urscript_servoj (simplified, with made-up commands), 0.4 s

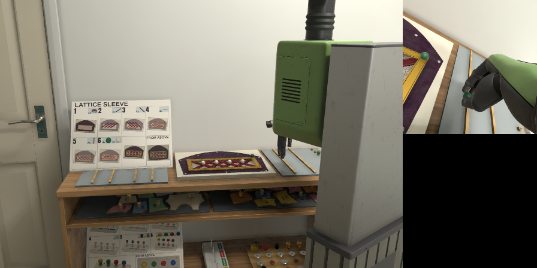R joints -2 31 121 -92 52, 442 -352 65, 3 -4 -100, 73 -69 5, 8, tips 15 33 125, 24 56 126, 7 57 126, -10 41 61. Torso joints 750. Base. Camera -500 738 548, 78 -56 -27, -58 -81 0
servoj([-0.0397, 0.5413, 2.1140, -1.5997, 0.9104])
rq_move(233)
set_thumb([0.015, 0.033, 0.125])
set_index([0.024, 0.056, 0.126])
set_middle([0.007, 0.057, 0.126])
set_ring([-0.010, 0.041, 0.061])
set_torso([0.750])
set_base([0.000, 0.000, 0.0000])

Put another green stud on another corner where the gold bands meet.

servoj([-0.0956, 0.4562, 2.2377, -1.5972, 0.7501])
rq_move(255)
set_thumb([0.015, 0.040, 0.123])
set_index([0.023, 0.054, 0.125])
set_middle([0.007, 0.053, 0.124])
